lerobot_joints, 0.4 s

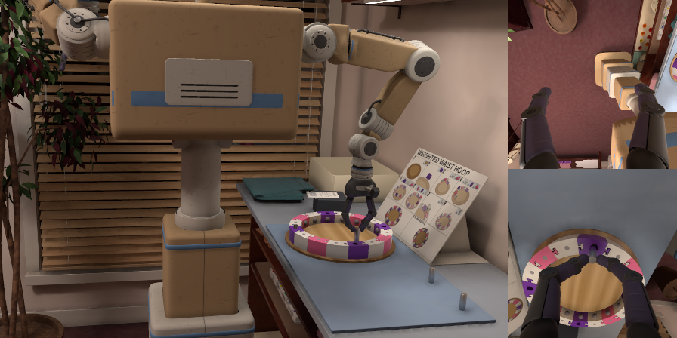R joints -6 88 -67 119 -19 -29 4, 74 -463 867, -1 0 -100, -9 100 0, 9, tips 0 -13 145, 0 13 146. L joints 147 40 -112 121 -84 44 -105, 297 279 1289, 0 0 -100, 0 -100 0, 126, tips 0 75 146, 0 -74 147. Torso joints 664. Base. Camera -1326 162 1390, 95 -21 -23, -21 -98 4
{"right_j1.pos": -6.1, "right_j2.pos": 88.5, "right_j3.pos": -67.4, "right_j4.pos": 119.0, "right_j5.pos": -19.5, "right_j6.pos": -29.4, "right_j7.pos": 4.3, "right_grip.pos": 7, "right_thumb_x.pos": 0.0, "right_thumb_y.pos": -12.9, "right_thumb_z.pos": 145.3, "right_index_x.pos": 0.0, "right_index_y.pos": 13.1, "right_index_z.pos": 145.6, "left_j1.pos": 146.6, "left_j2.pos": 40.2, "left_j3.pos": -112.2, "left_j4.pos": 121.0, "left_j5.pos": -83.6, "left_j6.pos": 44.1, "left_j7.pos": -105.3, "left_grip.pos": 100, "left_thumb_x.pos": 0.0, "left_thumb_y.pos": 74.6, "left_thumb_z.pos": 146.0, "left_index_x.pos": 0.0, "left_index_y.pos": -74.0, "left_index_z.pos": 146.6, "t1.pos": 663.9, "forward.pos": 0.0, "left.pos": 0.0, "turn_left.pos": 0.0}

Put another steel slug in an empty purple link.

{"right_j1.pos": -6.2, "right_j2.pos": 88.3, "right_j3.pos": -67.4, "right_j4.pos": 119.2, "right_j5.pos": -19.5, "right_j6.pos": -29.8, "right_j7.pos": 4.2, "right_grip.pos": 0, "right_thumb_x.pos": 0.0, "right_thumb_y.pos": -1.8, "right_thumb_z.pos": 140.7, "right_index_x.pos": 0.0, "right_index_y.pos": -3.5, "right_index_z.pos": 138.2, "left_j1.pos": 146.6, "left_j2.pos": 40.2, "left_j3.pos": -112.3, "left_j4.pos": 120.9, "left_j5.pos": -83.6, "left_j6.pos": 44.1, "left_j7.pos": -105.3, "left_grip.pos": 100, "left_thumb_x.pos": 0.0, "left_thumb_y.pos": 74.6, "left_thumb_z.pos": 146.0, "left_index_x.pos": 0.0, "left_index_y.pos": -74.0, "left_index_z.pos": 146.6, "t1.pos": 663.9, "forward.pos": 0.0, "left.pos": 0.0, "turn_left.pos": 0.0}
